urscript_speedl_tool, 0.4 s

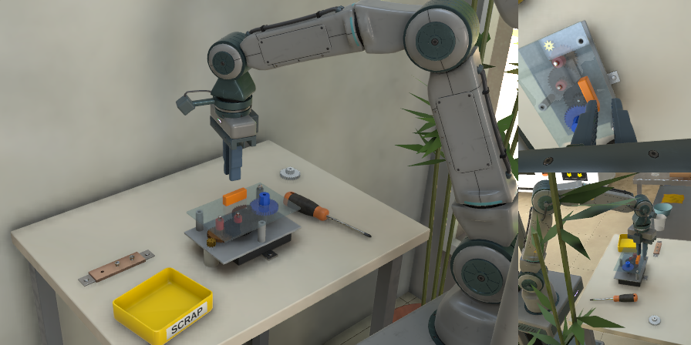R -35 630 1124, 0 100 -1, -40 1 92, 16. Camera 1617, 1 49 87, 100 -2 0

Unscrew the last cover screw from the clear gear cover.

speedl(in_tool([-0.129, 0.022, 0.052, 0.00, 0.00, 0.57]), a=5)
rq_move(218)
